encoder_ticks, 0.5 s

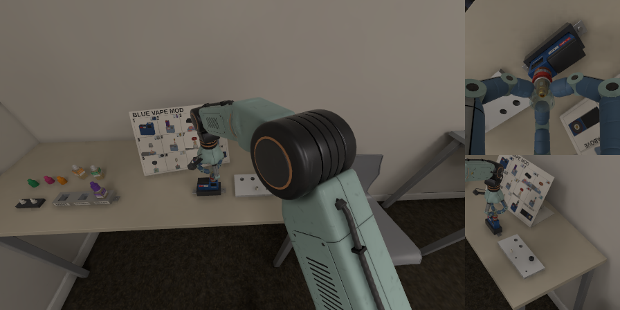R joints -27 34 74 -5 64 8, 510 267 972, 0 0 -100, 93 37 0, 20, tips 0 -19 132, 17 8 132, -15 8 132. Torso joints 246. Camera 57 207 1498, 73 -3 -69, -4 -100 0
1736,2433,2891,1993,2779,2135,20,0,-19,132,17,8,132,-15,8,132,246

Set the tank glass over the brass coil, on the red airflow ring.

1737,2440,2900,1993,2762,2135,6,0,-13,129,8,2,127,-8,4,128,246
